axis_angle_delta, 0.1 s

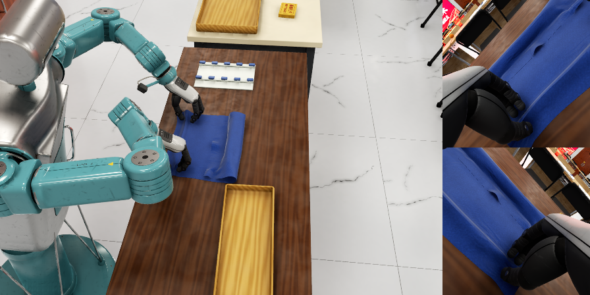R 465 20 15, -1 0 -100, 99 -10 -1, 16, tips 15 32 124, 21 63 125, 4 62 125. L 509 225 15, 0 0 -100, -95 31 0, 19, tips 15 -29 125, 21 -63 125, 4 -62 125. Base. Camera 536 -952 991, 5 73 -69, 100 -8 -2

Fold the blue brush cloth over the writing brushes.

right position: 0.3 -0.1 -0.3; rotation: -0.81 -0.54 -0.22 0.1; gripper: 0.8; thumb: 0.0 0.4 0.0; index: 0.0 -0.4 0.0; middle: 0.0 -0.5 0.0
left position: 0.2 0.0 -0.3; rotation: 0.46 0.88 -0.08 0.2; gripper: 1.0; thumb: 0.0 -0.4 0.0; index: 0.0 0.4 0.0; middle: 0.0 0.5 0.0
base: 0.0 0.0 0.0
